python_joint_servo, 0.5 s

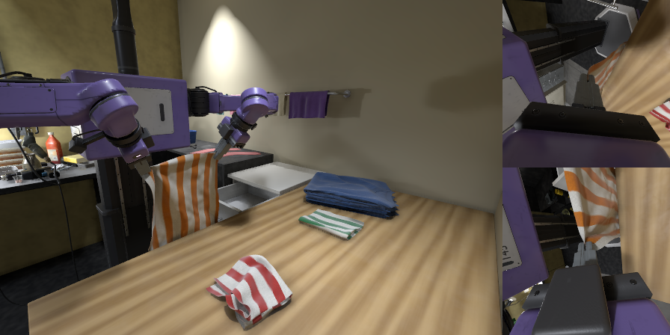R joints 85 56 93 125 -24 -95 12, 308 -83 1076, -52 41 -75, 82 -1 -58, 2. L joints 90 62 89 124 -15 -113 13, 311 156 1075, -56 -25 -79, 82 -2 -58, 2. Torso joints 828. Base. Camera 898 -303 1230, -66 70 -26, 73 69 1
right.servo_j([1.485, 0.977, 1.630, 2.175, -0.419, -1.661, 0.207])
right.gripper.move(0.002)
left.servo_j([1.575, 1.083, 1.562, 2.158, -0.270, -1.971, 0.224])
left.gripper.move(0.002)
torso.move(0.828)
base.move(0.000, 0.000, 0.000)

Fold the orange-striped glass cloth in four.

right.servo_j([1.425, 0.880, 1.640, 1.959, -0.508, -1.700, 0.095])
right.gripper.move(0.004)
left.servo_j([1.497, 0.965, 1.587, 1.940, -0.394, -1.978, 0.114])
left.gripper.move(0.000)
torso.move(0.831)
